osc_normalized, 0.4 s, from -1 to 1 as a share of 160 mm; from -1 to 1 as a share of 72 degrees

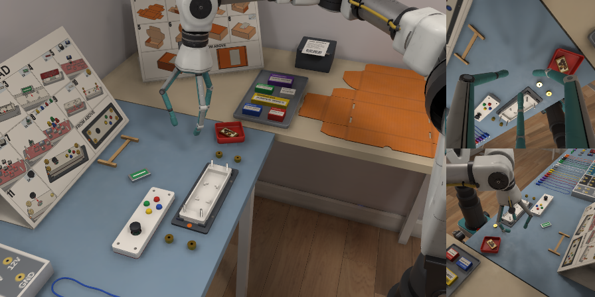R 603 -171 886, 3 14 -99, -95 -29 -7, 63, tips 0 -38 199, 33 19 199, -33 19 199. Base. Camera 197 564 1470, 31 -72 -62, -92 -40 1

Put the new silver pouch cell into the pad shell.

[0.306, 0.462, -0.080, -0.064, -0.028, 0.556, 0.26, 0.000, 0.000, 0.000, 0.000, 0.000, 0.000, 0.000, 0.000, 0.000, 0.000, 0.000, 0.000]
